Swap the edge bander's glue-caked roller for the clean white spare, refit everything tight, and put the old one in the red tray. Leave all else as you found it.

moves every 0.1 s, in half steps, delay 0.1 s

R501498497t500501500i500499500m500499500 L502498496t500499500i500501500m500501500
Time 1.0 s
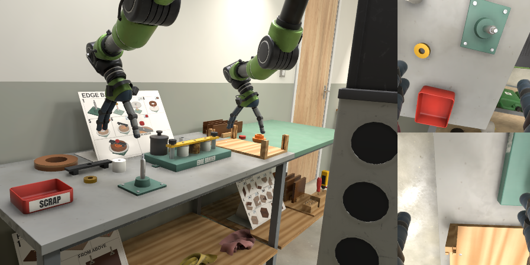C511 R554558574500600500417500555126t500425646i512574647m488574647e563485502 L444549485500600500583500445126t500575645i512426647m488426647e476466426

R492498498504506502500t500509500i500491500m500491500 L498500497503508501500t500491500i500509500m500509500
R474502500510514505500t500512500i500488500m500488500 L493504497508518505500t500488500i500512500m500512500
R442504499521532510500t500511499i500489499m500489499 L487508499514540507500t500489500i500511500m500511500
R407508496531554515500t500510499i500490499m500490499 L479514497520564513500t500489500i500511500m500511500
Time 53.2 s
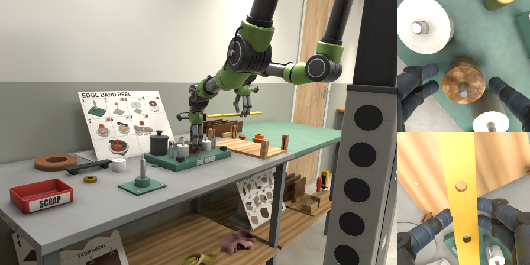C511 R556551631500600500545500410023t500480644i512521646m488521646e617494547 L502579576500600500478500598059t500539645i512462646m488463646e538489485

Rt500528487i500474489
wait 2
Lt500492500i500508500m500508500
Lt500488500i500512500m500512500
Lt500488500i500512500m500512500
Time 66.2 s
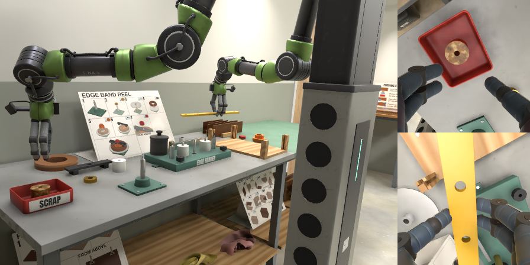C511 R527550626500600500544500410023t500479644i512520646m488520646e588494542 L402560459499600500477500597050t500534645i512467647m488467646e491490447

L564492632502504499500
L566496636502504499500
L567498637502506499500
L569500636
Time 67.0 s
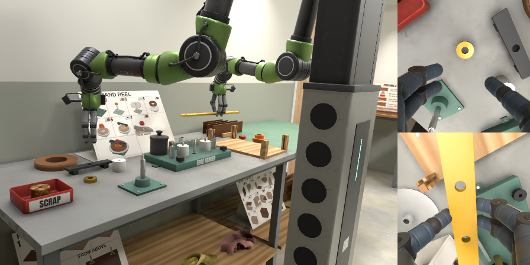C511 R527551626500600500544500410023t500479644i512520646m488520646e588494542 L421558501500600499482501598050t500534645i512467647m488467646e506493455

L564504628503504501500
L557514613502504499500
L544532586
L530550557
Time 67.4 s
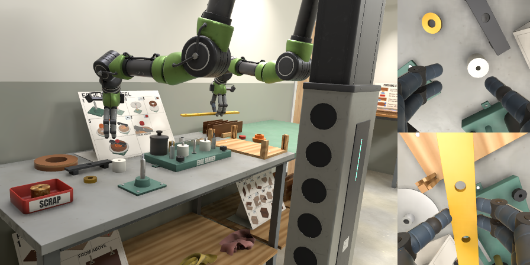C511 R527551626500600500544500410023t500479644i512520646m488520646e588494542 L431559521500600499484501599050t500534645i512467647m488467646e507493459

L516566528
L508572512
L504564502
L502548499
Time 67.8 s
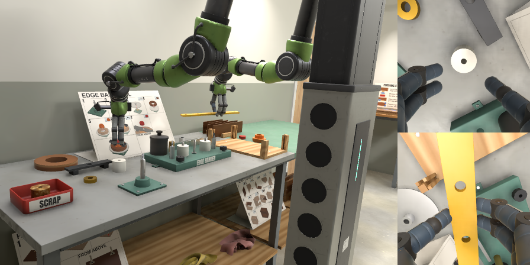C511 R527551626500600500544500410023t500479644i512520646m488520646e588494542 L435568529500600499485501599050t500534645i512467647m488467646e506493462

L502526499501502502500
hold
hold
hold
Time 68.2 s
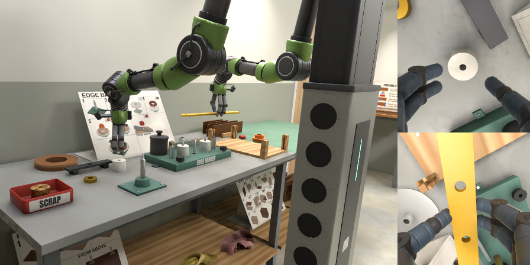C511 R527551626500600500544500410023t500479644i512520646m488520646e589494542 L435574529500600500485500599050t500534645i512467647m488467646e504492463

hold
L501508497t500507500i500493500m500493500
L501516497
L501530497m500495500
L501542497
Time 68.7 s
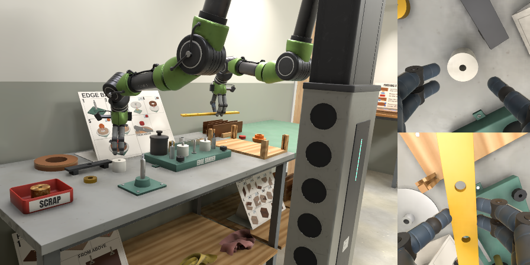C511 R527551626500600500544500410023t500479644i512520646m488520646e589494542 L435575529500600500486500599060t500539646i512462647m488462646e504492463

L501548497
L501548497
L501542497
L503536498
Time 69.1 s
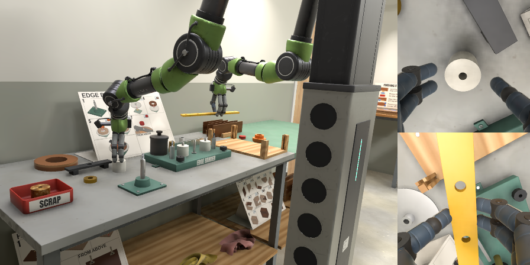C511 R527551626500600500544500410023t500479644i512520646m488520646e588494542 L434582529500600500486500599063t500541645i512460647m488461646e501491465

L502526499
L502518499
hold
hold
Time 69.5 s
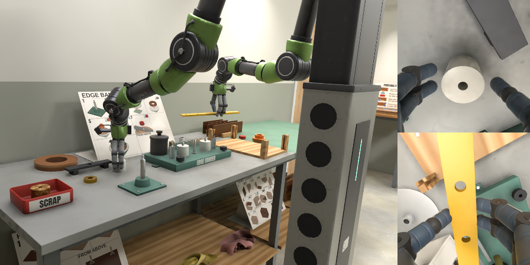C511 R527551626500600500544500410023t500479644i512520646m488520646e589494542 L435587529500600500486500599063t500541645i512460647m488461646e499490466

hold
hold
Lt500492500i500508500m500508500
Lt500488500i500512500m500512500
Lt500488500i500512500m500512500
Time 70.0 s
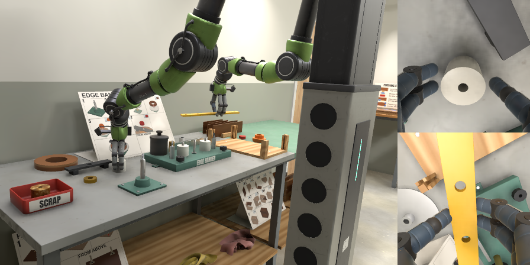C511 R527551626500600500544500410023t500479644i512520646m488520646e589494542 L435588528500600500486500599056t500537646i512464647m488464646e499490467

Lt500495500i500503500m500503500
Lt500491498i500507499m500507499
Lt500479492i500517495m500516495
Lt500468486i500526491m500526491
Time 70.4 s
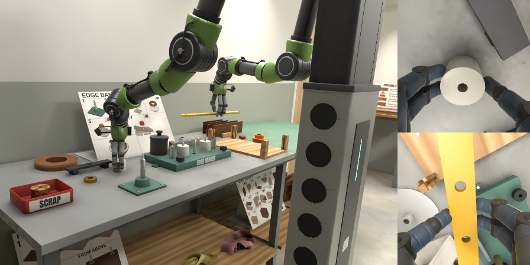C511 R527551626500600500544500410023t500479644i512520646m488520646e589494542 L435588529500600500486500599039t500528645i512472647m488472646e499490467

Lt500468485i500527490m500527490
L502496499t500469486i500528490m500528490
L502492499
L501478497t500470487
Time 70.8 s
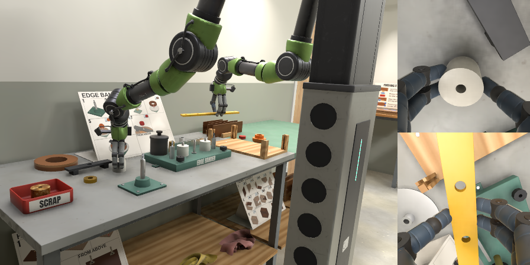C511 R527551626500600500544500410023t500479644i512520646m488520646e589494542 L435588529500600500486500599036t500526644i512472646m488472646e499490467

L501460497
L501436497
L502412499
L502394499
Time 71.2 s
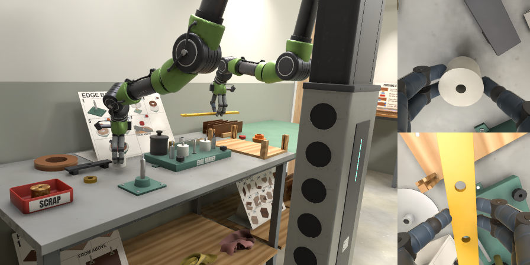C511 R527551626500600500544500410023t500479644i512520646m488520646e589494542 L434581528500600500486500599036t500526644i512472646m488472646e501491465

L502384499
L508386502
L518396510
L540416524499502498500
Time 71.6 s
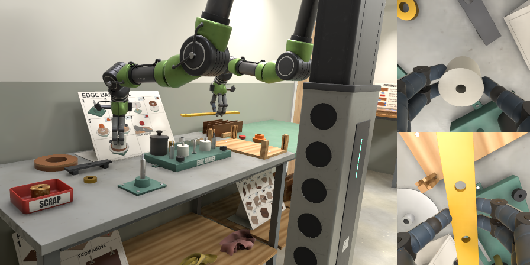C511 R527551626500600500544500410023t500479644i512520646m488520646e589494542 L435564529499600500486500599036t500526644i512472646m488472646e506493461

L567442545500504500500
L590464561500506500500
L609482573500508500500
L615488578500508500500
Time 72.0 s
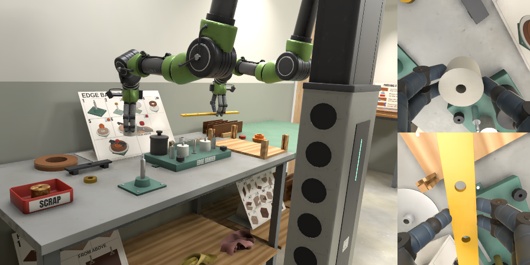C511 R527551626500600500544500410023t500479644i512520646m488520646e588494542 L445555536499600500488500599036t500526644i512472646m488472646e511494460

L619492580502510499500
L621494581502508499500
L621494581502508499500
L621494581502508499500
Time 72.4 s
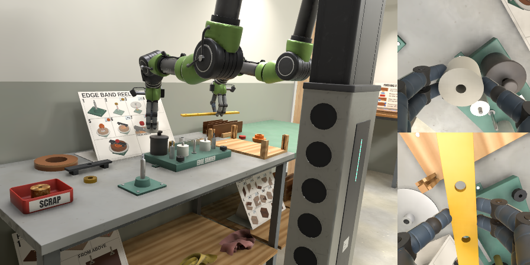C511 R527551626500600500544500410023t500479644i512520646m488520646e588494542 L463554549499600500492500600036t500526644i512472646m488472646e515494461

L621494581502510499500
L621494581502510499500
L621494581502510499500
L616494577500508500500
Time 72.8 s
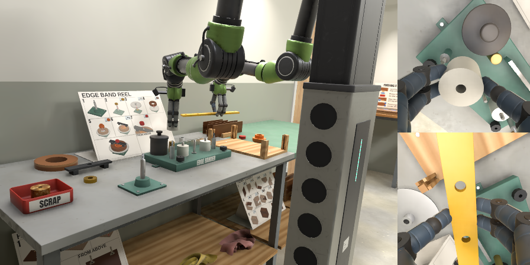C511 R527551626500600500544500410023t500479644i512520646m488520646e588494542 L482553562499600500497500600036t500526644i512472646m488472646e517494464

L609498573500508500500
L591508560
L566522543502504499500
L540536524
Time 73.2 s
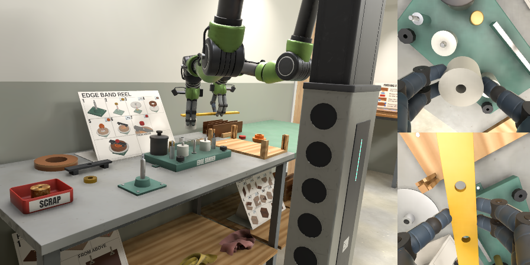C511 R527551626500600500544500410023t500479644i512520646m488520646e588494542 L499554573499600499501501600036t500526644i512472646m488472646e518493471

L519546511
L508544502
L503536498
L501524497t500470488m500529489
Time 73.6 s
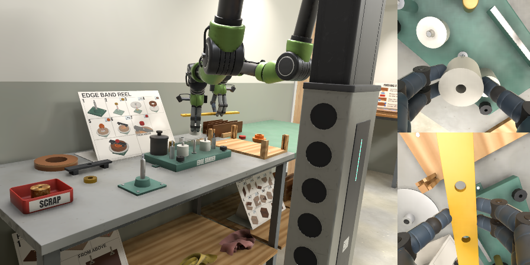C511 R527551626500600500544500410023t500479644i512520646m488520646e588494542 L502561576500600500502500600036t500526644i512472646m488472646e519492474

L501512497
hold
hold
hold
hold
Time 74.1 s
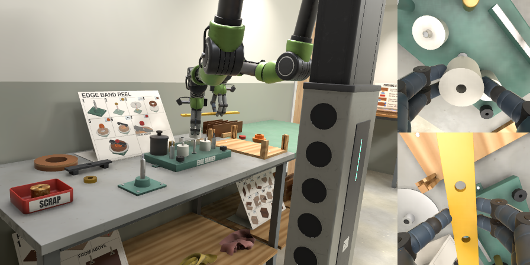C511 R527551626500600500544500410023t500479644i512520646m488520646e588494542 L502563576500600500502500600036t500526644i512473646m488472646e519492475

hold
L500498496
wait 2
L500502496
L500506496
L500512496
L501516497
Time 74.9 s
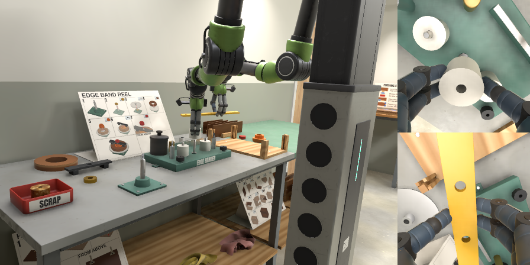C511 R527551626500600500544500410023t500479644i512520646m488520646e588494542 L502564576500600500502500600036t500526644i512473646m488472646e519492474

L499520498
L499524498
L501534497
L501542497
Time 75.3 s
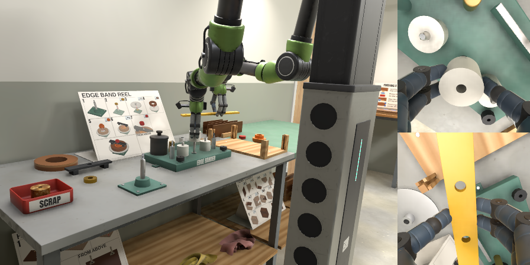C511 R527551626500600500544500410023t500479644i512520646m488520646e588494542 L502568576500600500502500600036t500526644i512473646m488472646e518491475

L501548497
L501550497
Rt500527489m500472486 L501544497
L501538497
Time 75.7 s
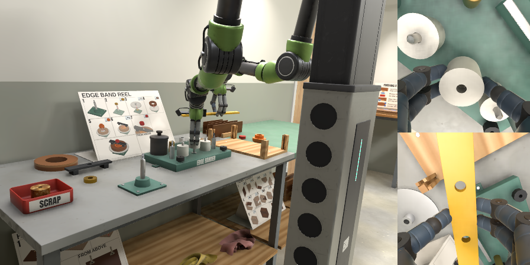C511 R527551626500600500544500410023t500479644i512520645m488520646e588494542 L502575576500600500502500600036t500526644i512473646m488473646e518491478

L501526497
Rt500529487i500476490 L501518497
hold
hold
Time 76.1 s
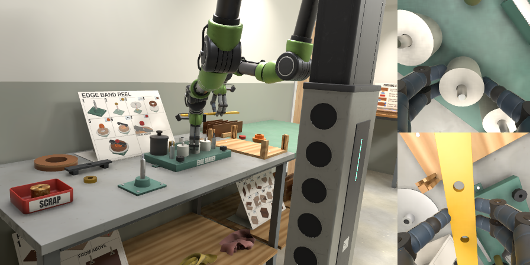C511 R527551626500600500544500410023t500478645i512519645m488518645e588494542 L502580576500600500502500600036t500526644i512473646m488473646e517490480

hold
hold
hold
Lt500484496i500515496m500515496
L500500496t500501500i500501500m500501500
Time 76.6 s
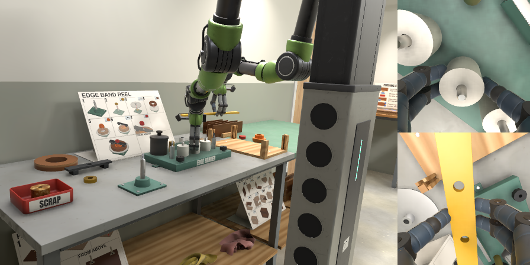C511 R527551626500600500544500410023t500478645i512519645m488518645e588494542 L502580576500600500502500600036t500526644i512473646m488473646e517490480

L500498496t500501500i500499500m500499500
Lt500502499i500497500m500497500
L501494497t500502500i500496500m500496500
L501488497t500505500i500494500m500494500
L501474497t500505501m500496500
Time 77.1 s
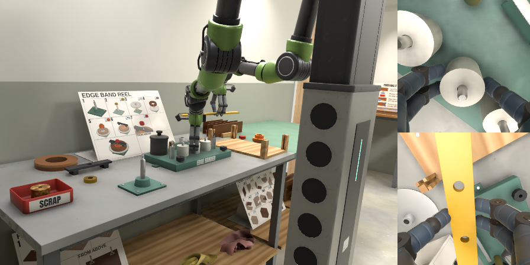C511 R527551626500600500544500410023t500478645i512519645m488518645e588494542 L502580576500600500502500600043t500530644i512470646m488470646e517490480

L501456497t500504501
L501436497
L501420497t500502500
L501408497t500501500
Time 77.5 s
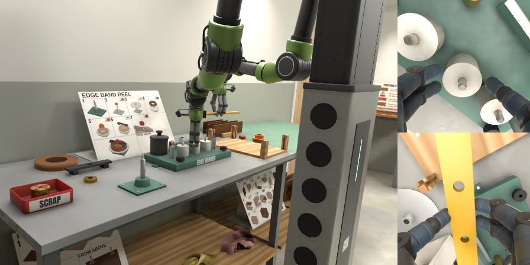C511 R527551626500600500544500410023t500478645i512519645m488518645e588494542 L502574576500600500502500600052t500535645i512466646m488466646e518491477

L501404497
L501416497
L501434497
L501458497
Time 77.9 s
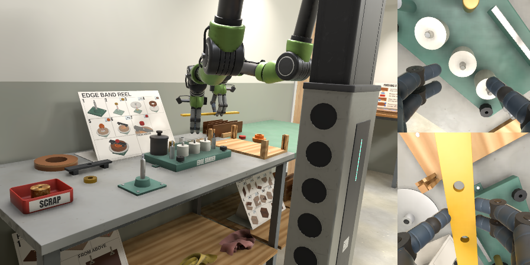C511 R527551626500600500544500410023t500478645i512519645m488518645e588494542 L502560576500600501502499600053t500536645i512465646m488466646e519492474

hold
Rt500530486i500477490m500474487
hold
hold
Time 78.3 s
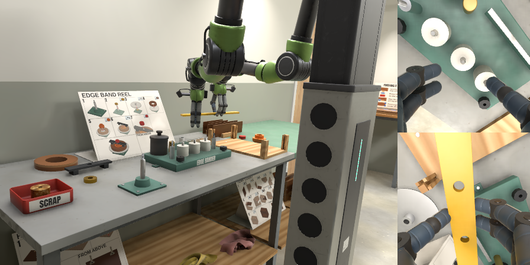C511 R527551626500600500544500410023t500478645i512519645m488519645e588494542 L502555576500600500502500600053t500536645i512465646m488466646e519492473

B499499500
B494493500
B486481500
B477469500
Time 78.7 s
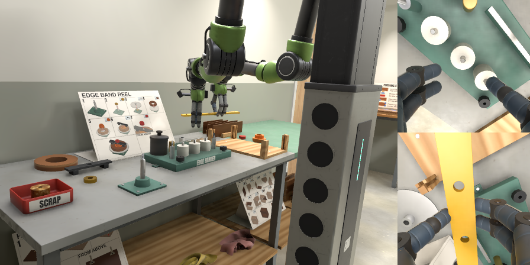C511 R529551627501600500544500410023t500478645i512519645m488519645e590494542 L503555576500600500502500600053t500536645i512465646m488466646e520492473

B470460499
B467457499
B470460499
B476469500
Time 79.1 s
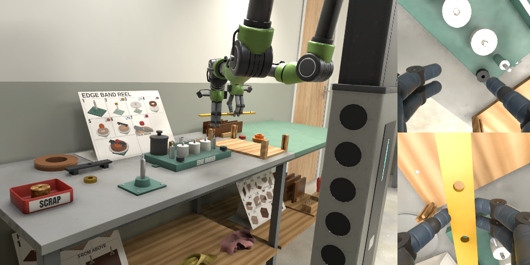C511 R551550631500600500544500410023t500478645i512519645m488519645e609494546 L526555580499600500502500600053t500536645i512465646m488466646e539492477

B485481500
L481502493501500497500
L484502494
hold
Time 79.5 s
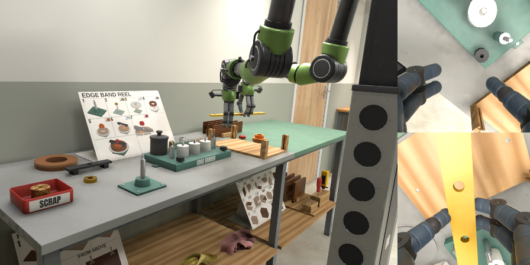C511 R560550632500600500544500410023t500478645i512519645m488519645e620494548 L534555582499600500502500600053t500536645i512465646m488466646e550492479

hold
hold
hold
hold
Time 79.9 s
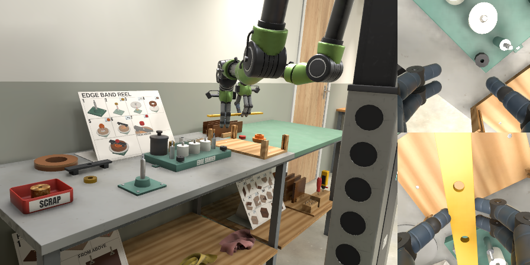C511 R558551632500600500544500410023t500478645i512519645m488519645e619494548 L533555582500600500502500600053t500536645i512465646m488466646e550492479

hold
hold
hold
hold
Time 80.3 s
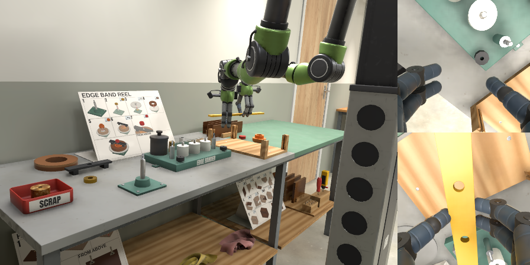C511 R559551633500600500544500410023t500478645i512519645m488519645e620494548 L533555582500600500502500600053t500536645i512465646m488466646e550492480

hold
hold
R492498488500498500500 L493500485
R477502475500494500500 L479500471500498500500
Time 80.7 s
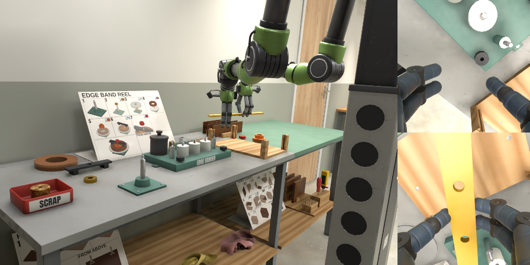C511 R559551632500600500544500410023t500478645i512519645m488519645e620494548 L533555582500600500502500600053t500536645i512465646m488466646e550492480

R451506450500490500500 L455502446500496500500
R431508430498486501500t500531485i500478491m500475488 L437504421500492500500
R417510413499482503500 L424506404500492500500
R409512404499480503500 L416506392500490500500
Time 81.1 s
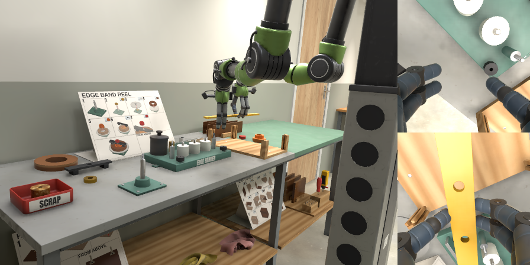C511 R551552626500600500549500413023t500478645i512519645m488519645e619494547 L526556574500600500500500600053t500536645i512465646m488466646e550493474

R406514399499478503500 L414506389500490500500
R404516400498478501500 L413506387500490500500
R403516401497478502500 L413506387500490500500
R403514401498478504500 L411508388500490500500
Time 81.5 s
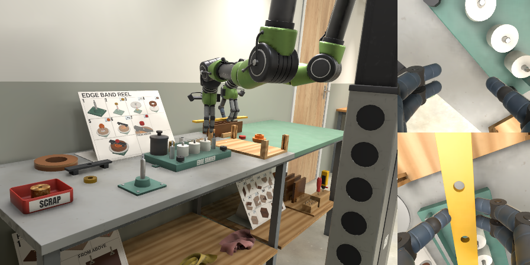C511 R536554610500600499559500419023t500478645i512519645m488519645e617494545 L513557557500600500495500600053t500536645i512465646m488466646e551495463

R403514401498478504500 L411508388498490501500
R404514400498480504500 L414506389498490501500
R405514402498480504500 L416506392498490501500
R411516407498480504500 L421506396498492501500
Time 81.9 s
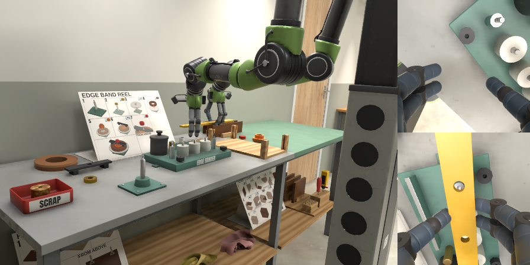C511 R521557595499600499568500426023t500478645i512519645m488519645e612494545 L498558540501600501489500599053t500536645i512465646m488466646e554495456

R430520424499484503500 L434504416499494503500
R449524443498488501500 L453502438499496503500
R469526467 L473502462
R486528483498496501500
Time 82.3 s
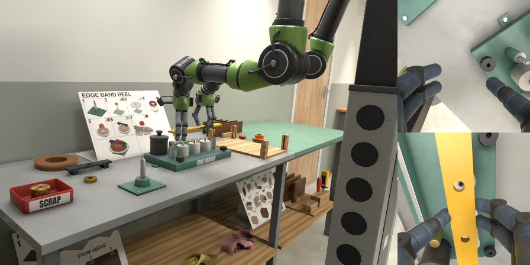C511 R509561583498600498574500433023t500478645i512519645m488519645e605492545 L488559527500600501486499599053t500536645i512465646m488466646e556495453

R496524493 L497500492
R501518497
hold
R503504501
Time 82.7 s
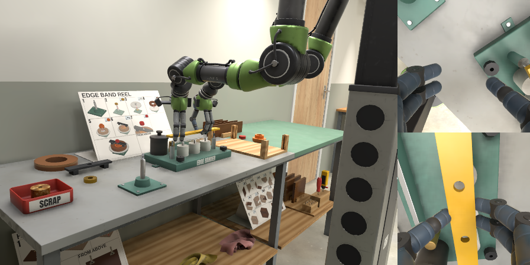C511 R508565582498600498575500433023t500478645i512519645m488519645e603492545 L487559525500600500486500599053t500536645i512465646m488466646e557495453

hold
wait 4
R504498500 L503498501
hold
hold
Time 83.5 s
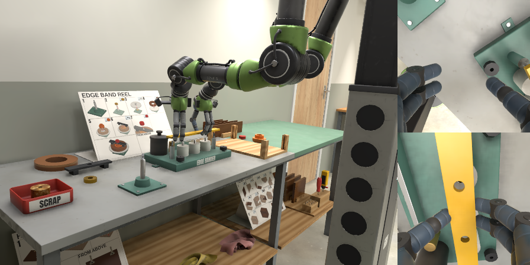C511 R508565582498600498575500433023t500478645i512519645m488519645e603492545 L487559525500600500485500599053t500536645i512465646m488466646e557495453

L503498501
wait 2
R502498499
R502502499
R501506497
R500510496
R500514496
